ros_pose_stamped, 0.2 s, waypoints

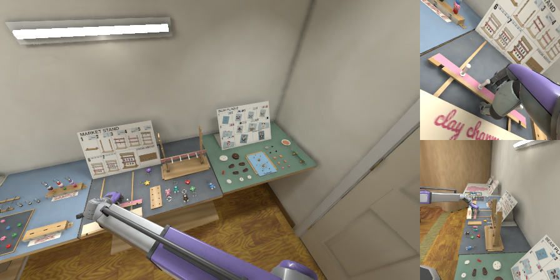R 459 698 18, 2 1 -100, 96 28 2, 42, tips 15 20 122, 21 76 123, 4 76 123, -12 77 120, -28 78 107. Base. Camera 54 176 877, 74 2 -67, 2 -100 0
pose: {position: {x: 0.4589, y: 0.6983, z: 0.0182}, orientation: {x: 0.598, y: 0.801, z: 0.008, w: 0.004}}
gripper: {position: 0.0416}
thumb: {thumb_x: 0.0152, thumb_y: 0.0196, thumb_z: 0.1221}
index: {index_x: 0.0211, index_y: 0.0763, index_z: 0.1230}
middle: {middle_x: 0.0042, middle_y: 0.0762, middle_z: 0.1228}
ring: {ring_x: -0.0124, ring_y: 0.0770, ring_z: 0.1196}
little: {little_x: -0.0279, little_y: 0.0783, little_z: 0.1070}
base: {forward: 0.0000, left: 0.0000, turn_left: 0.000}

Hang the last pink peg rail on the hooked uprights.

pose: {position: {x: 0.4589, y: 0.6979, z: 0.0149}, orientation: {x: 0.598, y: 0.801, z: 0.007, w: 0.004}}
gripper: {position: 0.0420}
thumb: {thumb_x: 0.0153, thumb_y: 0.0193, thumb_z: 0.1222}
index: {index_x: 0.0207, index_y: 0.0762, index_z: 0.1229}
middle: {middle_x: 0.0037, middle_y: 0.0763, middle_z: 0.1227}
ring: {ring_x: -0.0124, ring_y: 0.0769, ring_z: 0.1196}
little: {little_x: -0.0278, little_y: 0.0777, little_z: 0.1069}
